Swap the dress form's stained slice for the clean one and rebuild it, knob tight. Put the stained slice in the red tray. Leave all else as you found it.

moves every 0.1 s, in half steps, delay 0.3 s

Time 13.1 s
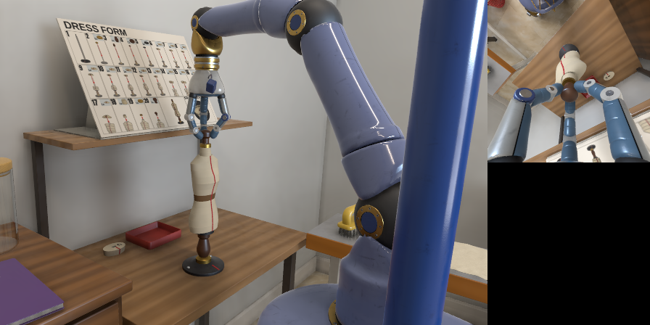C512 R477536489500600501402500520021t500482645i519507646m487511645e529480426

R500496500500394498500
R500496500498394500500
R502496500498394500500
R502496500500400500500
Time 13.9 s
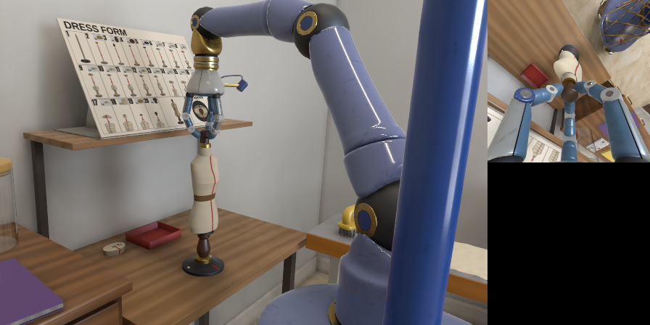C512 R477536489500600501480501402021t500482645i518509646m486510646e534481430

R502496500500504500500t500516492i476488486m520487487
R502496500500508500500t500506497i491496496m507495496
R502496500500508498500t500499500i501500500m499500500
R502498500500508498500t500499500i501501500m499500500
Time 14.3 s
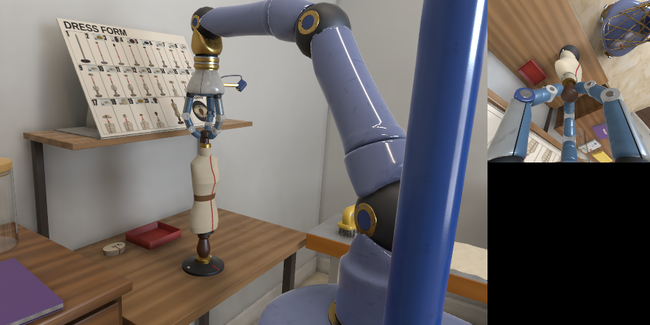C512 R477536489500600501483501401021t500482645i517509646m485510646e534481430

R502498500500514500500t500498500i502501500m499500500
R500498500500524500500t500498500m499500500
R500500500500542500500t500494500i504503499m495502499
R500500500500562500500t500492501i506504500m492504500
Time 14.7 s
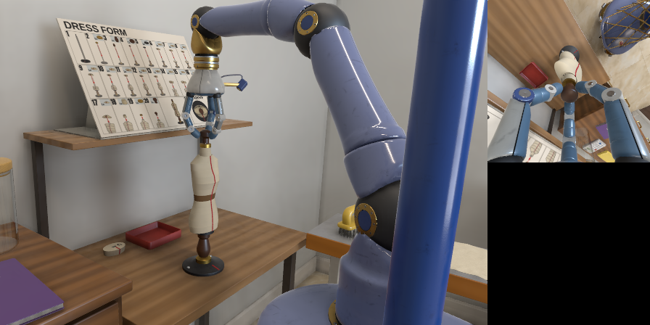C512 R477535489501600501477501403025t500480646i519510647m483512647e534481430

R500500498500584502500t500493501m493503500
R500500498500602502500
R500500500500610500500t500498500
R498500500500610500500
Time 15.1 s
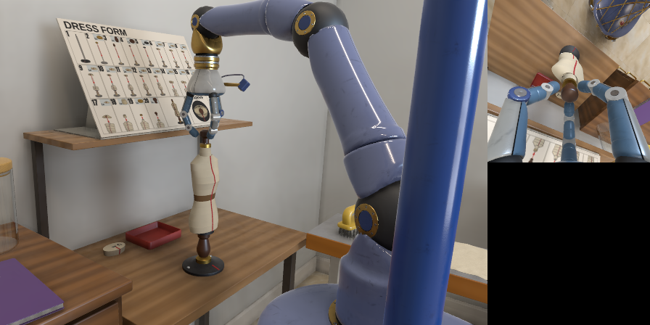C512 R477535489501600501441501419037t500474646i523513646m477514646e533481429

R500500500500608500500t500499500
R502498500500610500500
R500498500500610500500
R498500500500610500500
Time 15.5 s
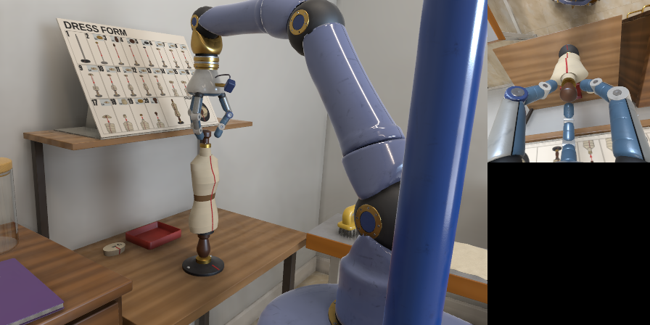C512 R477535489500600501402501479042t500471646i525514646m475515646e531480427

R500500500502610500500
R500500500502610500500
R500500500500610502500
R500500500500610502500
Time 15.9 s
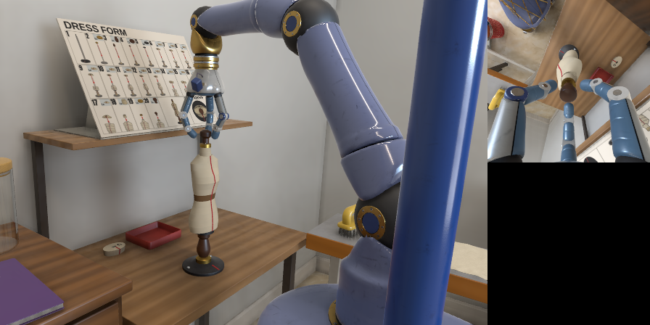C512 R477535489501600501427500568042t500471646i525514646m475515646e528480425

R500498500500612500500
R500498500502610500500
R500500500502610500500
R500500498500610500500
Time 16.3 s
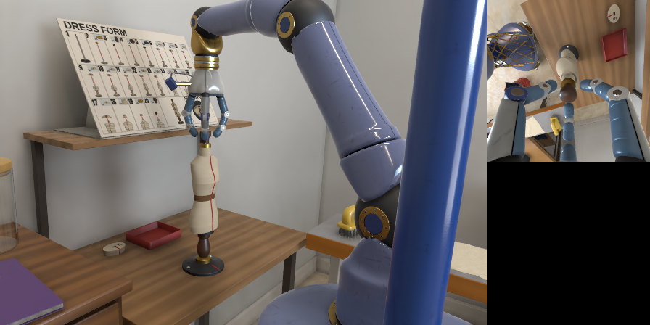C512 R477535489501600501504499600042t500471646i525514646m475515646e526480423

R500500500500610500500
R500500500502610500500
R500500500502612500500
R500500500500610502500
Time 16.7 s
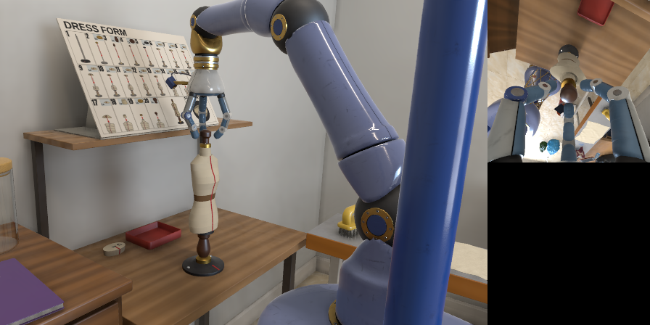C512 R477535489501600501578499563042t500471646i525514646m475515646e523480422

R500500500500608502500
R500500498500604500500
R500500498500564498500
R500500500
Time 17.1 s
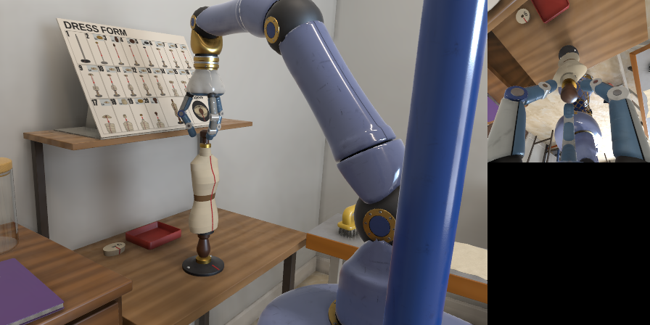C512 R477535489500600501598500482042t500471646i525514646m475515646e520480420

R502498502500502500500
R500498500
Rt500502500i498499500m502499500
R500500500500496500500t500508500i493496500m507496500
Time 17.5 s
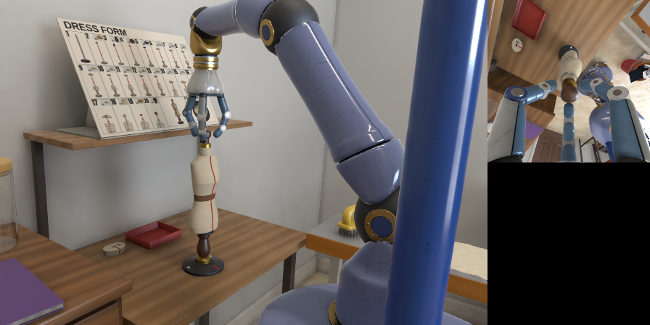C512 R477535489501600501584500446042t500471646i525514646m475515646e518481419

R502500500500494500500t500505500i497499500m503498500
R502500500500494500500t500509497i487493495m512493495
R500500500500494500500t500501500i498499500m501499500
R500500500500494500500t500503501i497498501m503498501
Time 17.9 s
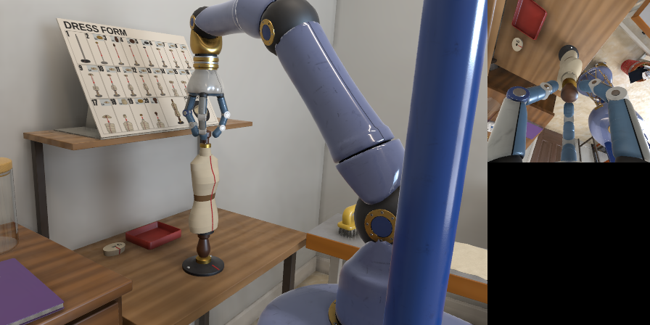C512 R477535489501600501585500447038t500473646i524513647m476514647e519481419

R500498500500492500500i503502502m496502502
R500498500500492500500t500504501
R500500500500492500500t500510495i486492493m514492493
R500500500500482500500t500518490i475485485m525486485
